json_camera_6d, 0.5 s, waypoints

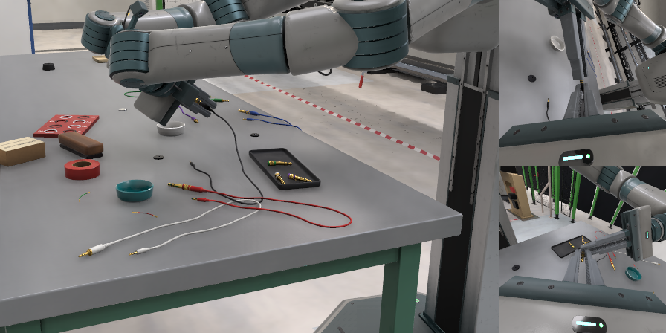R -105 -128 1242, 74 54 -40, -57 18 -80, 14. L -80 -108 1219, 34 19 92, 56 -83 -4, 7. Base. Camera 387, 1 -95 -32
{"right": {"position": [-0.105, -0.128, 1.242], "rotation": [0.360, -0.821, -0.443, -0.567, 0.184, -0.803], "gripper": 0.014}, "left": {"position": [-0.080, -0.108, 1.219], "rotation": [-0.754, -0.532, 0.385, 0.562, -0.826, -0.041], "gripper": 0.007}, "base": [0.000, 0.000, 0.000]}

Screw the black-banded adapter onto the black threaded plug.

{"right": {"position": [-0.106, -0.129, 1.242], "rotation": [0.598, -0.801, 0.029, -0.302, -0.259, -0.917], "gripper": 0.014}, "left": {"position": [-0.080, -0.109, 1.219], "rotation": [-0.754, -0.532, 0.385, 0.562, -0.826, -0.041], "gripper": 0.000}, "base": [0.000, 0.000, 0.000]}
